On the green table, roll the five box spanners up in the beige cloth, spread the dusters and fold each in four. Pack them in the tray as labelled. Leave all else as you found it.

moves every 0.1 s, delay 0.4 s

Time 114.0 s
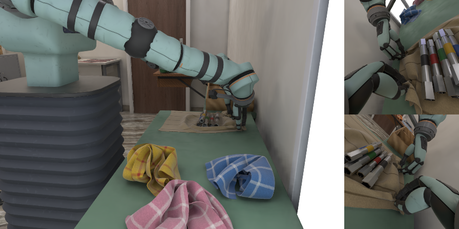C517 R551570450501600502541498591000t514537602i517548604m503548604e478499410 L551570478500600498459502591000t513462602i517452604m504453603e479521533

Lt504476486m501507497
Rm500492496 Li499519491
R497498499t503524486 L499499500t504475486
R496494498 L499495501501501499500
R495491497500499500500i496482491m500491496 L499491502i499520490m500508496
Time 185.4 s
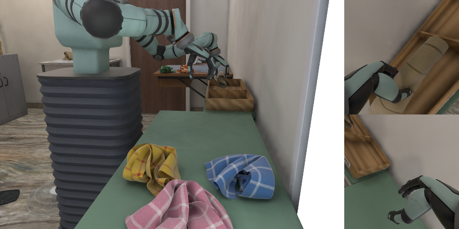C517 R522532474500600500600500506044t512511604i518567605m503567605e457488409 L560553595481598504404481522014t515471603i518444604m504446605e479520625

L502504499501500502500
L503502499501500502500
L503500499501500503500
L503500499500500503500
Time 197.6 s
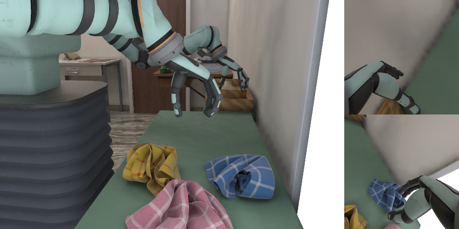C517 R508534370500600500598500520044t512511604i518567605m503567605e438486308 L549544475500600500410500544071t512503605i518421607m503419605e468520522

R503502491500491500500t500501500 L492502462499516500500t500496501i500499500
R503502491500491500500i500499500m500499500 L491502462499516500500t500498500i500500499m500502500
R503501491500491500500 L491502463500515500500t500497500i500506500m500504500e508501476
R503501492500490500500 L491502463500515500500i500510499
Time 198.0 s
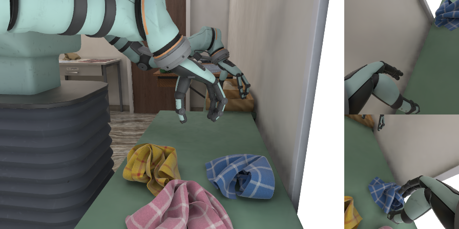C517 R511535366500600500593500536044t513511604i518567605m503567605e435484306 L545546457500600501426500567069t513500605i518415606m503423605e472520515

R503501492500490500500 L491502463499516500500t500497500i500511500m500504500
R503501492500491499500 L492502463499516500500t500497500i500504500
R503501492500491499500 L491502463500516500500i500506500m500503500
R503501492500491500500 L491502463500516500500t500497500i500504500
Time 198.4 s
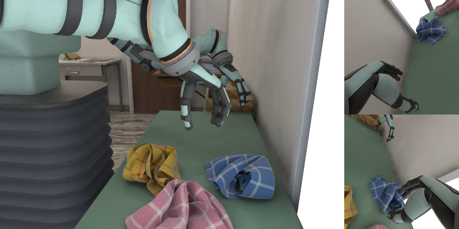C517 R512536362500600500587500549042t513512604i518566605m503567605e434483305 L542548439500600501444499583060t513496605i517421605m503426605e476520505

R503501492500491500500 L491502463499515500500i500505500m500503500
R503501492500491500500t500505500i500497500m500499500 L491502463499515499500t500497500m500503500
R503501492500491500500t499500500i499500500m500501500 L491502463499516499500t500497500i500504500m500504500
R503501492499490500500t499500500m500499500 L491502464500516500500t500497500
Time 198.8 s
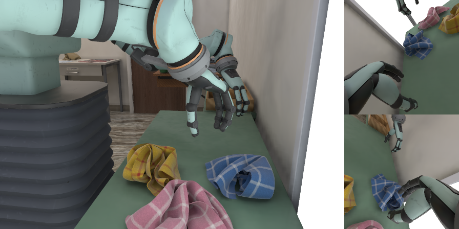C517 R514537358500600500580500560042t513512604i518566605m503567605e434483305 L539549425500600501464499593052t513494605i517429605m503429605e480517494

R503501493499491500500t500499500i500501500 L492503466500515500500t500496500
R503501495500493500500m500499500 L493509474499511500500t500498500i500502500
R502501497500495500500 L495516483499507499500t500492499i500506499m500503499
R501501498500496500500 L496520487500505499500t500499500i500501500m500501500
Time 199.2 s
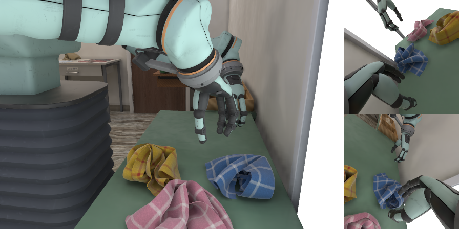C517 R516539354500600500571500571040t513514604i517565605m503567605e435485306 L535551407500600500488500599045t513491605i517433605m503433605e483512479

R501501499500496500500 L496519488500505500500i500498500m500499500
R500501499499496500500 L496515492t500502500
R499501499 L497511496m500499500
R499501499500498499500 L498509498500500499500
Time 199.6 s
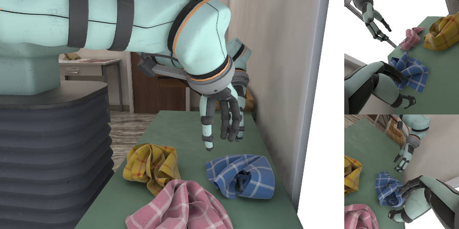C517 R517540351500600500563500578040t513513604i518566605m503566605e437486307 L533558396500600500504500600036t513485605i517438605m503436605e483508467

R499500500500498500500 L498508499
R499500500500498500500 L497505498
R499501500 L498502497
L497501497e500477479
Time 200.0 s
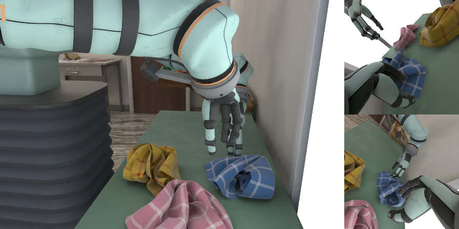C517 R518541350500600500558500581040t513513604i518566605m503566605e437487308 L532566392500600500507500600040t513487605i517435605m503434605e482504460

R498500500 L496500498e498476477
R498500500500499500500
R499500501
hold
